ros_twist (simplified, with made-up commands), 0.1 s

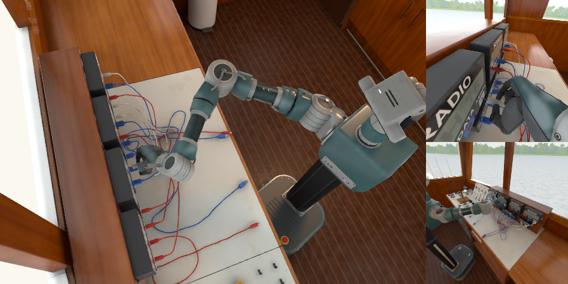R 610 -432 993, 49 -21 -85, -38 -92 1, 3, tips 18 34 106, 18 57 108, 7 45 62, -10 43 56, -22 42 51. Base. Camera 740 -7 1985, -35 -30 -89, -77 64 8

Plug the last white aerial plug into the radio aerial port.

twist: {linear: {x: 0.011, y: -0.004, z: 0.000}, angular: {x: 0.00, y: 0.00, z: 0.00}}
gripper: {position: 0.000}
thumb: {thumb_x: 0.000, thumb_y: 0.000, thumb_z: 0.000}
index: {index_x: 0.000, index_y: 0.000, index_z: 0.000}
middle: {middle_x: 0.000, middle_y: 0.000, middle_z: 0.000}
ring: {ring_x: 0.000, ring_y: 0.000, ring_z: 0.000}
little: {little_x: 0.000, little_y: 0.000, little_z: 0.000}
cmd_vel: {linear: {x: 0.000, y: 0.000}, angular: {z: 0.00}}
